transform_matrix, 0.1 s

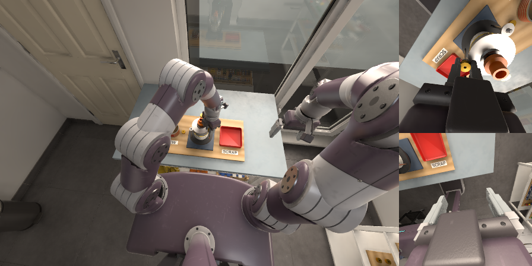R 332 -295 363, 0 0 -100, 0 -100 0, 94. L 423 1 193, 0 0 -100, 80 60 0, 24. Base. Head 7 60. Camera 8 7 878, 49 6 -87, 12 -99 0
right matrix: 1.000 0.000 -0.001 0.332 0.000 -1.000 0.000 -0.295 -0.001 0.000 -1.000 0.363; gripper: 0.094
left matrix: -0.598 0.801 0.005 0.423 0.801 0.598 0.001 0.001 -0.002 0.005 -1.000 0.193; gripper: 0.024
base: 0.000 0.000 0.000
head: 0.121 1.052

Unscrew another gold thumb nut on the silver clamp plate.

right matrix: 1.000 0.000 0.000 0.331 0.000 -1.000 0.000 -0.296 0.000 0.000 -1.000 0.363
left matrix: -0.757 0.653 0.006 0.423 0.653 0.757 -0.005 0.001 -0.008 0.000 -1.000 0.193; gripper: 0.039
